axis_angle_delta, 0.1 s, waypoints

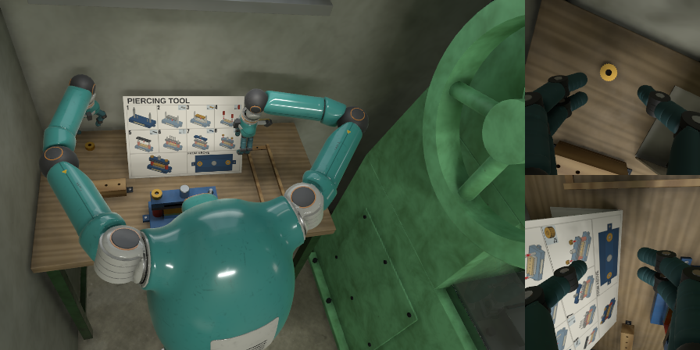R 419 -221 204, 20 1 -98, -97 11 -20, 54, tips 0 -36 146, 12 34 147, -12 35 147. L 678 253 127, 26 4 -97, 19 -98 1, 53, tips 0 36 146, 12 -34 147, -12 -35 147. Base. Camera -430 243 1216, 52 -37 -77, -38 -91 18

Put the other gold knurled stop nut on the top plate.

right position: 0.0 -0.1 -0.1; rotation: 0.30 -0.54 -0.79 0.5; gripper: 5.3; thumb: 0.0 0.1 0.0; index: 0.0 0.0 0.0; middle: 0.0 0.0 0.0
left position: 0.9 0.7 -6.0; rotation: -0.05 0.00 1.00 8.7; gripper: 5.4; thumb: 0.0 0.1 0.0; index: 0.0 0.0 0.0; middle: 0.0 0.0 0.0
base: 0.0 0.0 0.0
